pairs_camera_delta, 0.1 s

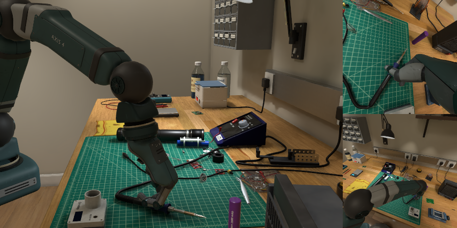R -51 171 654, -36 82 44, 76 53 -37, 0, tips 60 50 112, 21 47 121, 6 38 108. Camera 359, 0 -97 -25

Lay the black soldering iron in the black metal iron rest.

position x=+1 y=+12 z=+3 rotation rx=-0.1 ry=+0.0 rz=+0.0 index index_x=+0 index_y=+0 index_z=+0 middle middle_x=+0 middle_y=+0 middle_z=+0
